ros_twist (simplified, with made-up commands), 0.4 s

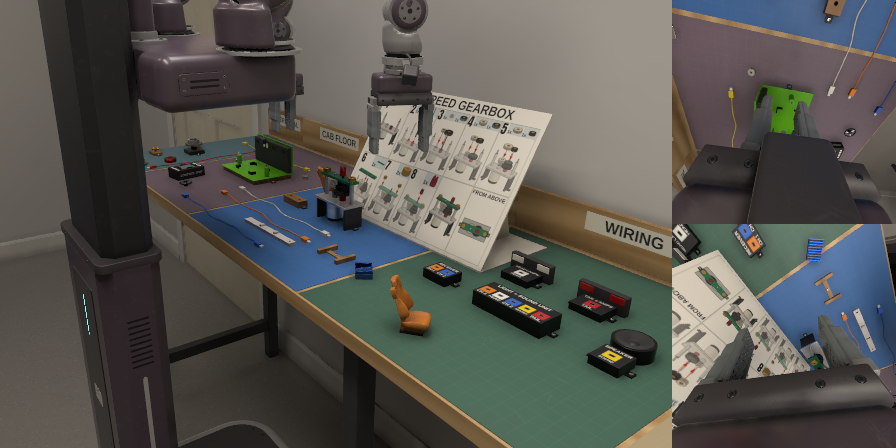R 299 -252 210, 0 0 -100, -92 38 0, 80. L 354 238 152, 1 0 -100, -100 0 -1, 30. Base. Camera -404 -1040 464, 55 76 -36, 81 -58 1

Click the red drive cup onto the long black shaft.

finished: true
